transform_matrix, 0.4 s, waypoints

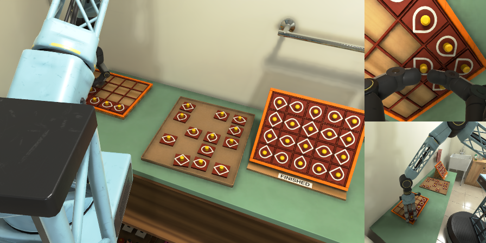R 764 184 35, -4 7 -100, -45 89 8, 8, tips 0 -19 158, 30 111 167, 0 13 160, -30 111 167. Camera -282 -245 772, 76 4 -64, 9 -100 4
matrix: -0.893 -0.448 -0.036 0.764 -0.450 0.890 0.071 0.184 0.000 0.079 -0.997 0.035; gripper: 0.008; thumb: 0.000 -0.019 0.158; index: 0.030 0.111 0.167; middle: 0.000 0.013 0.160; ring: -0.030 0.111 0.167

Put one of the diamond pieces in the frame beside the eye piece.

matrix: -0.889 -0.456 -0.036 0.758 -0.457 0.886 0.071 0.145 0.000 0.080 -0.997 0.055; gripper: 0.023; thumb: 0.000 -0.024 0.158; index: 0.030 0.124 0.157; middle: 0.000 0.021 0.160; ring: -0.030 0.123 0.158
